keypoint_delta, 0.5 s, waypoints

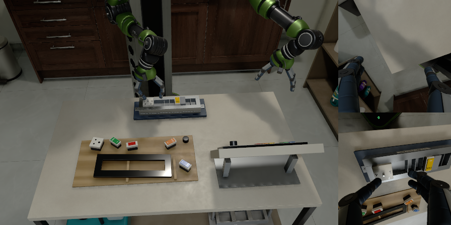R -92 860 938, 20 97 -16, 98 -19 4, 57, tips 0 -37 145, 12 37 147, -12 37 147. L 434 804 950, 0 100 0, -90 0 43, 126, tips 0 75 145, 12 -74 147, -12 -74 147. Base. Camera 1762, -1 72 70, 100 2 0

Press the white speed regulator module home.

R497525501497501500506498500t500500500i500500500m500500500 L500500500 B500500500
